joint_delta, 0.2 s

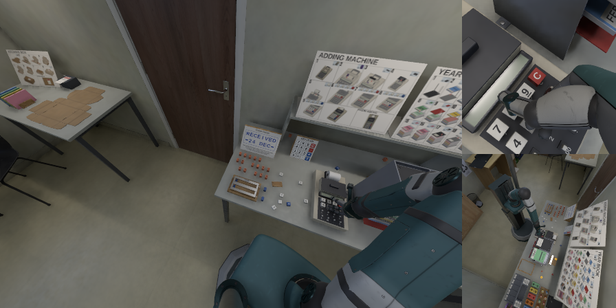R joints 8 42 124 0 68, 499 -28 59, 6 55 -83, 33 -80 -51, 0, tips 64 44 113, 20 42 118, 5 37 105. Torso joints 708. Base. Camera -4 218 851, 46 36 -81, 62 -79 0

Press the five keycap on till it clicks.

R495471505530469500t499500501i498519508m500500500 B500500500
